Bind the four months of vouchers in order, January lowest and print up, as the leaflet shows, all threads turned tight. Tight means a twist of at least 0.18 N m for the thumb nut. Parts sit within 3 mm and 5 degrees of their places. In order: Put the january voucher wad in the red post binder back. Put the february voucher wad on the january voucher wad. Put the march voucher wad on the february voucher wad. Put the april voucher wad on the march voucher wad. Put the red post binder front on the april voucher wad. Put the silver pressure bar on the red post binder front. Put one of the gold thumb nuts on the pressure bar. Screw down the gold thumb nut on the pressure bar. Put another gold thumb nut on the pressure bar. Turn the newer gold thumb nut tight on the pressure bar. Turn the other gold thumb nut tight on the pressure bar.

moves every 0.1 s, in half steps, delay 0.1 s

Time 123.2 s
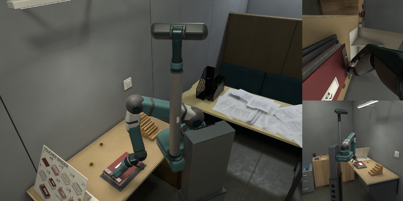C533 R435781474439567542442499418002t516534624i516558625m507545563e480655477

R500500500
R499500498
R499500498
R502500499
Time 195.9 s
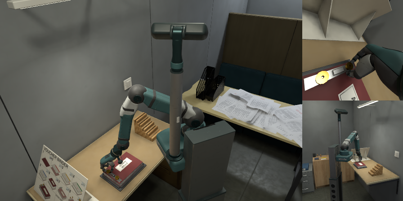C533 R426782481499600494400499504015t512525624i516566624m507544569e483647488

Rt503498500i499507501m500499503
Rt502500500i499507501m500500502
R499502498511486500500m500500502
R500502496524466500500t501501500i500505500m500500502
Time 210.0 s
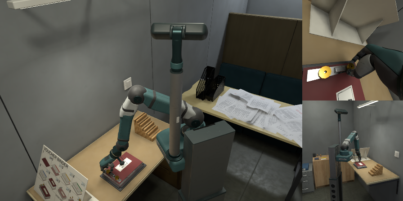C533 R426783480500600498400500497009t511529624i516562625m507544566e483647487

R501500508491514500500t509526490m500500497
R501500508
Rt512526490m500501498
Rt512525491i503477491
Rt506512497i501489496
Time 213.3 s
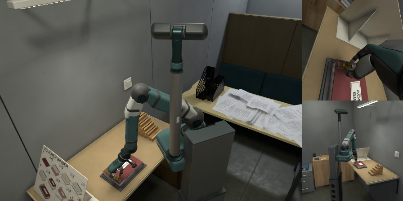C533 R442780469493598517409501459017t515524624i516569625m506544574e488641479

R510506487532450523500i499501500
R508510490531452525500
R509514491530456528500
R508514494527464525500
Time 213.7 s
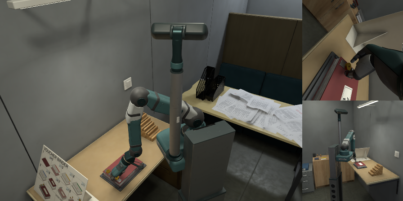C533 R442781467468589532428499431019t515523624i515571625m506543574e485645475

R505512496521472521500t500504500i500496500
R505508498517480519500
R504506500512484517500i500495500
R502502499506494508500t500503500i500495500
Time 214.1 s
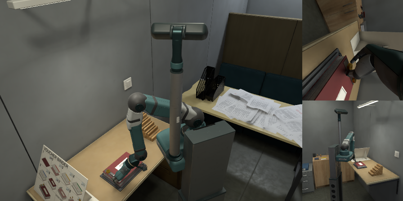C533 R443782467450579537441500420014t515526624i515567625m506543574e483650473

R498500501495506494500t500498500i500495500
R493496503474532472500i500495500
R489496505455558454500i501495500
R488494508445574455500t500503500i500497499
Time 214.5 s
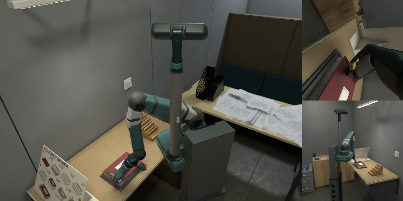C533 R442783467471591531425499434014t515524624i515563626m506543574e485646475

R492494510443582462500t501508499i501493497m500500498
R494498511445580474500t501513498i502488496m500500497
R499500512451572485500t501509498i502490497
R501498508473542493500t500502500i500497500m500500501
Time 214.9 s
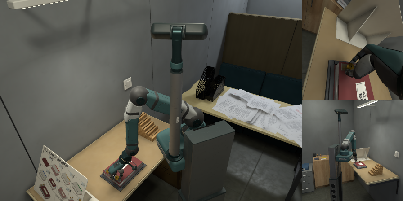C533 R442783468499600499401499484011t515527624i516562625m506543572e486644479

R502500504495508498500t500497500i499501500
R504500498523466507500t500494500i499503500m500500502
R504500494546434514500
R507500490556418523500t501498500
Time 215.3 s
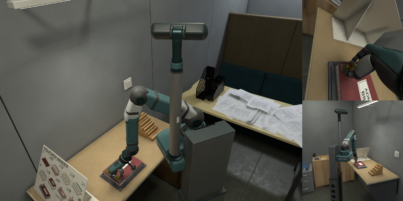C533 R442783468495599510405499467017t515523624i515565626m506543574e486643478

R509502491557418534500t501506501i500499500
R512506492555424545500t501506501
R513506494549434550500t500506500
R509504496529464531500t500502499i500498499
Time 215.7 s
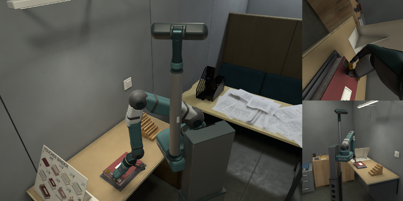C533 R443783467455582536437499423013t516527625i515565626m506543574e483649473

R499502498503496503500t500507498i501493498m500500499
R491498504475530474500t500510497i501490497m500500497
R489494505456558456500t500510498i501493498
R488494508445574455500t501510498i501492498m500500497
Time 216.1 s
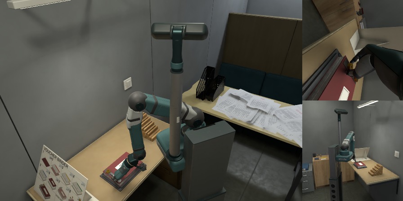C533 R442783467471591531425499434010t514528624i516563625m506544572e485646475

R491494509443582462500t502511498i501491498m500500497
R493496510445580474500t503509498i501492498m500500497
R498498510451572485500t503505499i500495499m500500497
R499500507470546492500m500500497
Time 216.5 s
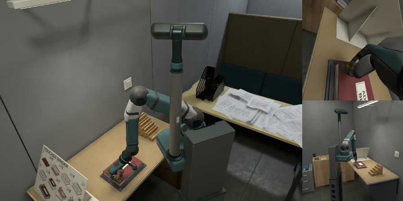C533 R442783468499600499401499484010t513528624i516563625m507544568e486644479

R500500504488518497500t504506499m500500497
Rt504508498i500492498m500500497
Rt505509498i501491498
Rt504507498i501493498
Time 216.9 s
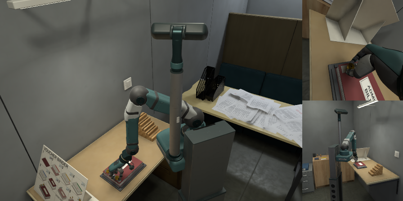C533 R442782467500600494400500492010t514528624i515563626m507544565e485644480

R502500504502498499500t501502499i500498499m500500501
R502500504507490501500t500499500i500501500
R502500499525462506500t500496500i500503500
R504500494545434513500t500495500i500504500
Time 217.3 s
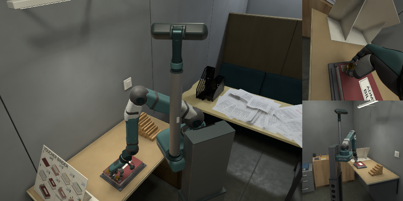C533 R442783468499600502402499480013t514527624i516565626m507544565e486643479

R507500490555420524500t500497500
R508502490557418534500t501505500i499495500m499500509
R512506492555424545500t501505500i499495500
R513506494549436550500t501505500i500494500
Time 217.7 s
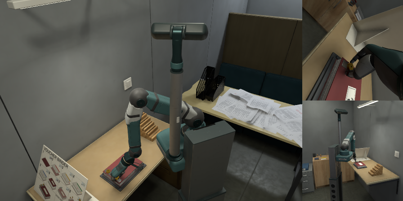C533 R443783467467589533429499430013t514526624i515564626m506543572e485647475

R507504497529464531500t501501500i501498500
R500500500503496503500t501505499i501493498m500500499
R493498503475530474500t501510497i502489496m500500497
R489496505456558456500t501514497i502487496
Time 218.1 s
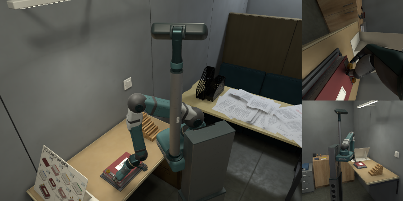C533 R443783467459585535434499425011t515527624i516562625m506544573e484648474

R488494508445574455500t501513497m500500497
R492496510443582462500t502513497m500500497
R494498511445580474500m500500497
R498498510451572485500t503509498i501491497
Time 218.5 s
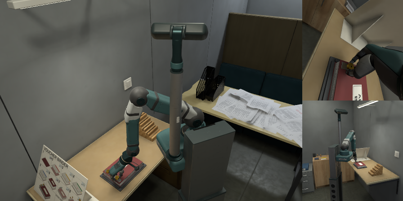C533 R442783468497600507404499472010t513528624i516562625m506544569e486644478

R501500508472544491500t502503499i500497499m500500501
R502500504495508498500t502499500i500501500m500500502
R502500499523466507500t501496500i500502500
R504500494546432514500t500495500i500503500
